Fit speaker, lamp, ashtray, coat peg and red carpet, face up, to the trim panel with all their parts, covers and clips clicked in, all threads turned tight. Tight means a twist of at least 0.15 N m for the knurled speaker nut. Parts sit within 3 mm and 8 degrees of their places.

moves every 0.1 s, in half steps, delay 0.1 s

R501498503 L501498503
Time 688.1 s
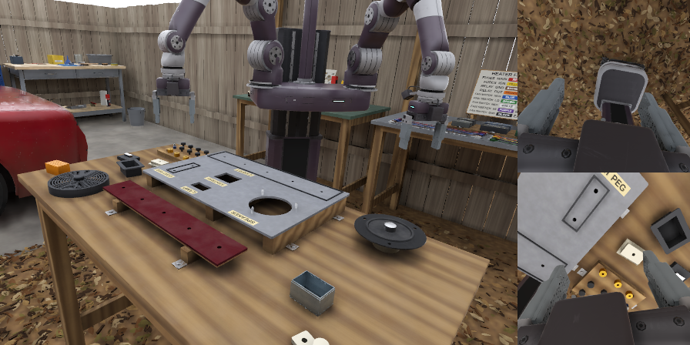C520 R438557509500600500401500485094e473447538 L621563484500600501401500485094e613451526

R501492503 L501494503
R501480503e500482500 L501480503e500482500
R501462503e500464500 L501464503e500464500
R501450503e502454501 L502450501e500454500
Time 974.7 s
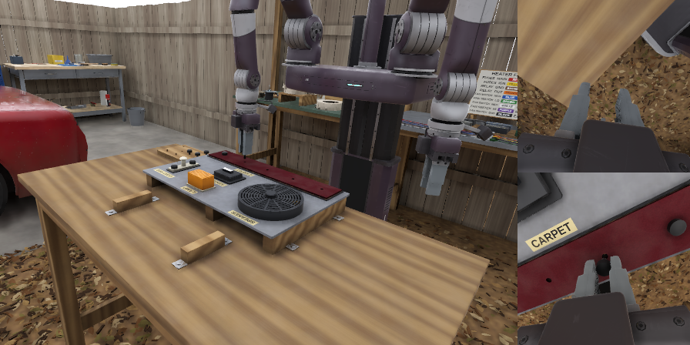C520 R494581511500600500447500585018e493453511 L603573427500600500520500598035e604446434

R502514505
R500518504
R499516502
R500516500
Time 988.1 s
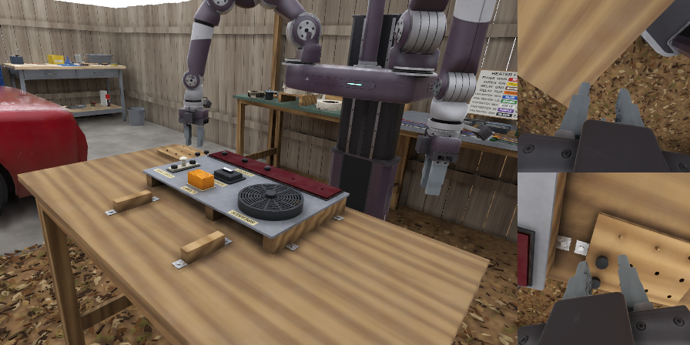C520 R447587548500600499403500525036e470463548 L603573428500600500520500598035e604446435

R550522543502496501500
R532520523
R512510509500498500500
R504502501
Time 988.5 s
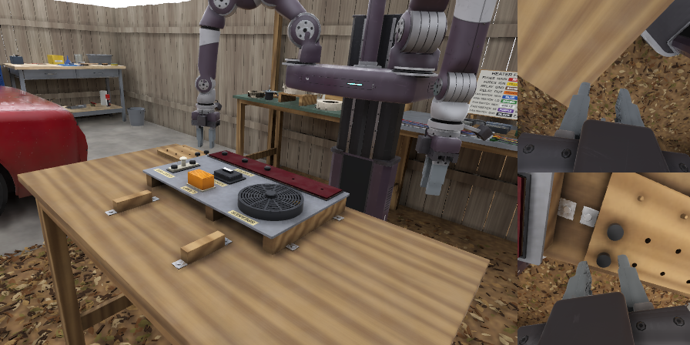C520 R455591556500600500403500523036e471465556 L603573427500600500520500598035e604446435

hold
hold
R502506501
R502514501
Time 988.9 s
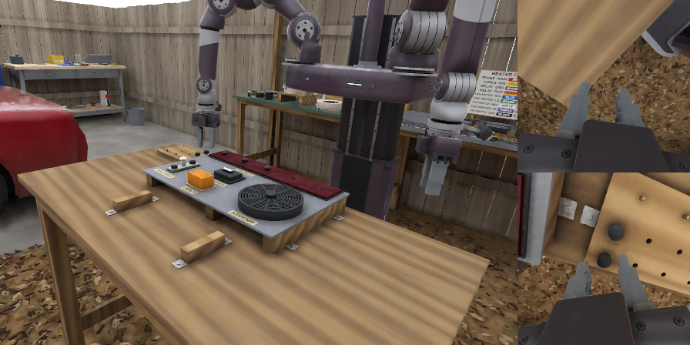C520 R455591556500600500403500522036e471466556 L603573427500600500520500598035e604446435

R502518501
R504518501
R502514501
R502508501
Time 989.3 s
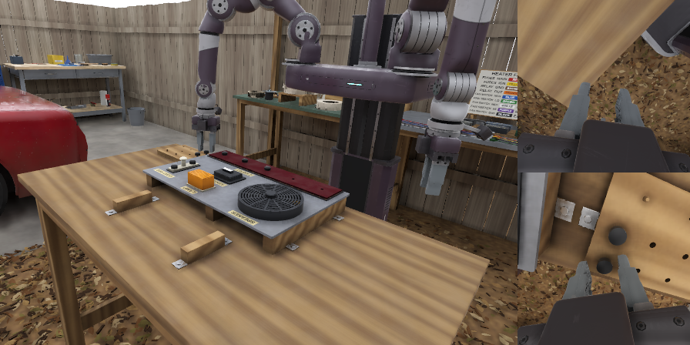C520 R456595556500600500403500522036e470469556 L603573427500600500520500598035e604446435

R502502501
hold
hold
R502498501500500500464
hold
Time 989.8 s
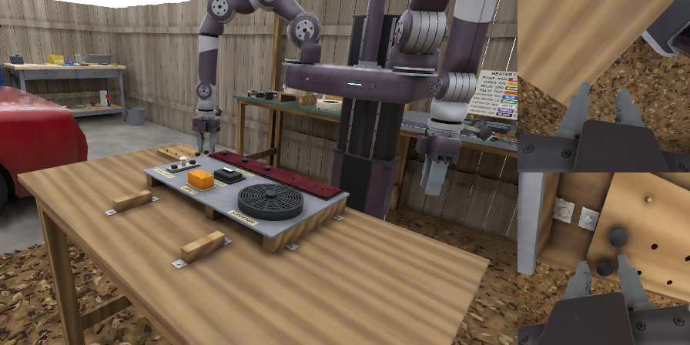C520 R456596556500600500403500522035e470470556 L603573427500600500520500598035e604446435

hold
hold
R502486501
R502462501
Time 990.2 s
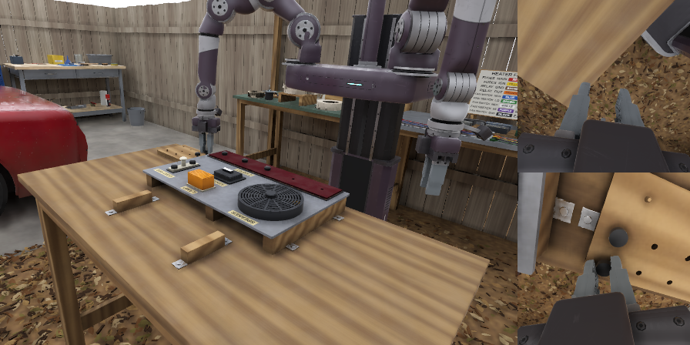C520 R456595556500600500403500522019e470469556 L603573427500600500520500598035e604446435

R510440491
R527426474
R546432454
R563450434
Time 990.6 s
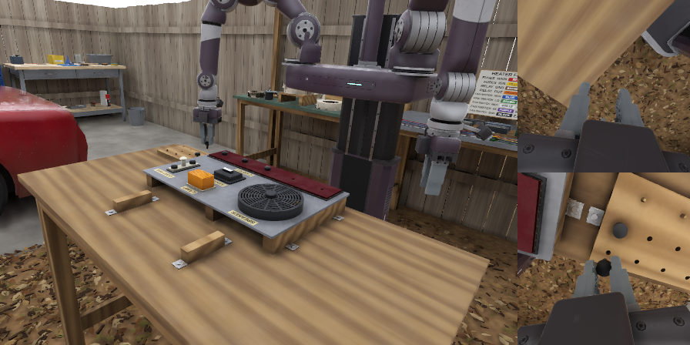C520 R459583552499600500403499522019e475455552 L603573428500600500520500598035e604446435

R571470423e545468436 Le501500498
R575482420501500498500
R577488421
R575490420
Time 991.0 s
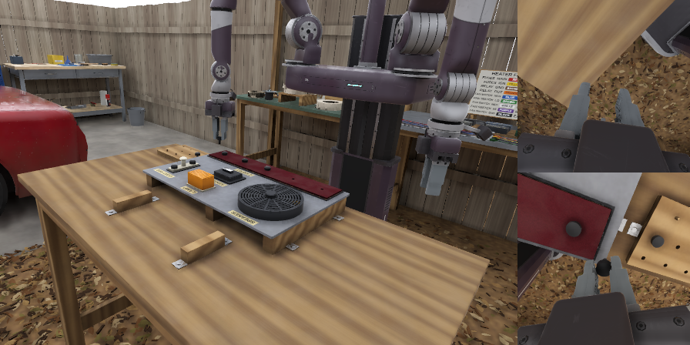C520 R474577537500600500403500523019e482450537 L603573427500600500520500598035e604446435

R574490417
R574490417
R574490417
R574490417
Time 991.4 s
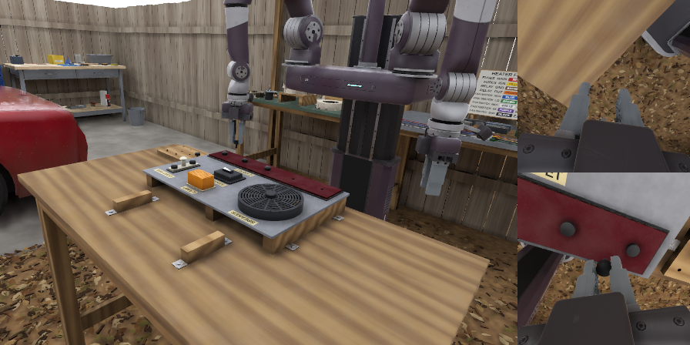C520 R490576520499600501403499523019e496448521 L603573427500600500520500598035e604446435

R574490417
R574490417
R572490417
R574490417
